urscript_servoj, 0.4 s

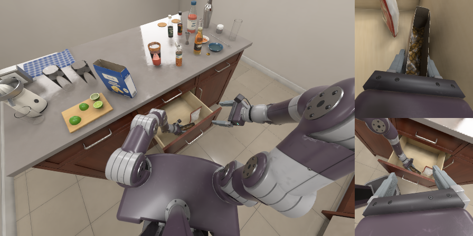R joints 26 -3 18 133 68 53 22, 361 -151 1023, 38 64 -67, 92 -30 25, 94. L joints -6 95 26 52 119 44 9, 484 10 542, 36 -65 -67, -87 -49 1, 47. Torso joints 658. Camera 10 8 1518, 51 7 -86, 13 -99 0
servoj([0.4529, -0.0595, 0.3222, 2.3195, 1.1867, 0.9245, 0.3842]) # right
rq_move(0) # right
servoj([-0.0974, 1.6533, 0.4605, 0.9031, 2.0730, 0.7745, 0.1567]) # left
rq_move(129) # left
set_torso([0.658])

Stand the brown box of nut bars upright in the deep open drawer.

servoj([-0.0951, 1.6538, 0.4586, 0.9031, 2.0685, 0.7734, 0.1597]) # left
rq_move(66) # left
